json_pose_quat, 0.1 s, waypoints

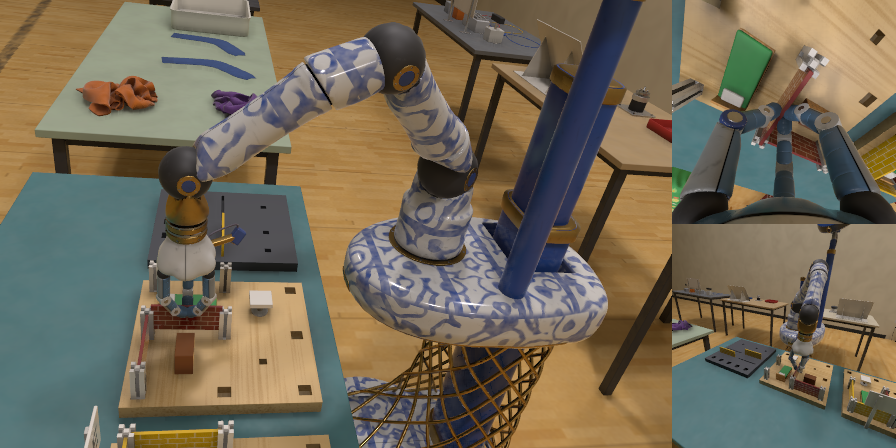R 526 179 64, -1 -4 -100, 0 100 -4, 1, tips 0 -12 146, 5 4 146, -5 4 146. Base. Camera 497 920 692, -22 -83 -51, -98 17 15
{"arm": {"position": [0.526, 0.179, 0.064], "rotation": [0.007, 0.001, -1.000, 0.022], "gripper": 0.001, "thumb": [0.000, -0.012, 0.146], "index": [0.005, 0.004, 0.146], "middle": [-0.005, 0.004, 0.146]}, "base": [0.000, 0.000, 0.000]}

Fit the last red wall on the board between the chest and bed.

{"arm": {"position": [0.526, 0.178, 0.049], "rotation": [0.006, 0.002, -1.000, 0.022], "gripper": 0.004, "thumb": [0.000, 0.004, 0.138], "index": [-0.012, -0.007, 0.133], "middle": [0.011, -0.006, 0.133]}}
